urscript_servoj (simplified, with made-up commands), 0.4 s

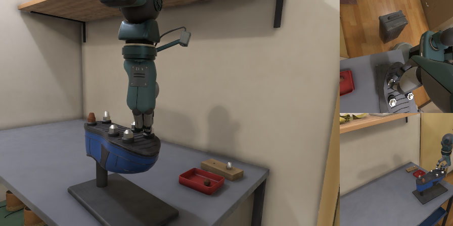R joints -36 4 99 78 161, 426 259 213, 35 49 -80, -46 -65 -60, 0, tips 15 36 124, 16 58 126, 7 44 69. Torso joints 468. Base. Camera 209 -186 328, 51 84 -17, 86 -51 4
servoj([-0.6228, 0.0613, 1.7264, 1.3565, 2.8126])
rq_move(254)
set_thumb([0.015, 0.036, 0.124])
set_index([0.016, 0.058, 0.126])
set_middle([0.007, 0.044, 0.069])
set_torso([0.468])
set_base([0.000, 0.000, 0.0000])

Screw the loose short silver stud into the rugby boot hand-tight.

servoj([-0.5472, 0.0966, 1.6857, 1.3550, 1.9636])
rq_move(225)
set_thumb([0.015, 0.028, 0.124])
set_index([0.015, 0.066, 0.125])
set_middle([0.007, 0.044, 0.071])
